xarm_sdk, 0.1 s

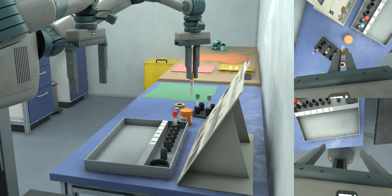R 441 25 230, 0 0 -100, 0 -100 0, 128. L 600 447 191, 0 1 -100, -63 -78 -1, 15. Base. Camera 1104 -783 472, -48 84 -27, 87 49 -1
right.set_servo_cartesian([441.3, 24.9, 229.5, 179.8, 0.2, 0.0])
right.set_gripper_position(850)
left.set_servo_cartesian([600.5, 447.1, 190.7, -179.5, 0.4, -39.1])
left.set_gripper_position(102)
base.move(0.0, 0.0, 0.0)

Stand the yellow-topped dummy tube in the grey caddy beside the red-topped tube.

right.set_servo_cartesian([441.2, 24.9, 229.6, 179.9, 0.1, 0.0])
left.set_servo_cartesian([605.2, 377.2, 190.3, -179.9, 0.1, -39.2])
left.set_gripper_position(70)
